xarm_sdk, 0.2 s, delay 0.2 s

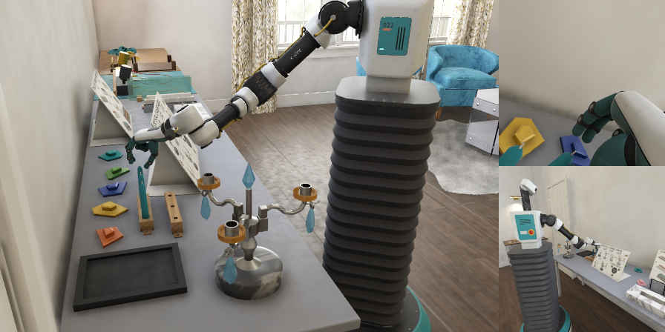R 368 -722 160, 4 -34 -94, 13 -93 34, 32, tips 15 23 124, 24 70 125, 7 70 125, -10 40 66, -21 39 60. Base. Camera 1474 -28 697, -88 -26 -40, -29 96 0
arm.set_servo_cartesian([367.9, -721.7, 160.5, 160.0, 0.3, 8.0])
arm.set_gripper_position(281)
arm.move_thumb(14.9, 23.3, 124.4)
arm.move_index(23.5, 69.9, 125.2)
arm.move_middle(6.6, 70.1, 125.2)
arm.move_ring(-9.6, 40.5, 66.4)
arm.move_little(-21.4, 38.9, 59.9)
base.move(0.0, 0.0, 0.0)

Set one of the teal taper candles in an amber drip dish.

arm.set_servo_cartesian([369.7, -720.6, 116.6, 160.0, 0.2, 8.0])
arm.set_gripper_position(233)
arm.move_thumb(14.9, 28.3, 124.4)
arm.move_index(23.5, 65.9, 125.2)
arm.move_middle(6.6, 65.1, 125.2)
arm.move_ring(-9.6, 40.5, 66.5)
arm.move_little(-21.2, 38.8, 60.1)
base.move(0.0, 0.2, 0.0)
